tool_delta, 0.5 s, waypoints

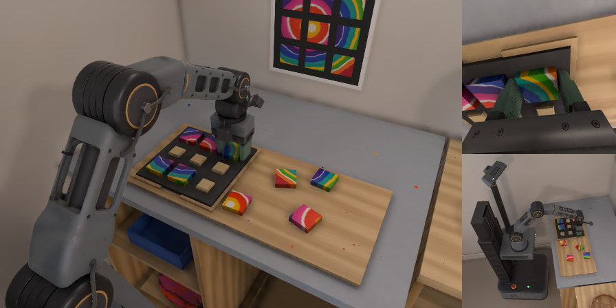R -20 597 722, 0 100 0, 86 0 -51, 57. Base. Camera 636, -3 65 76, 100 5 0

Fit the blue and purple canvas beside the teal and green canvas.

R504541465500500502509
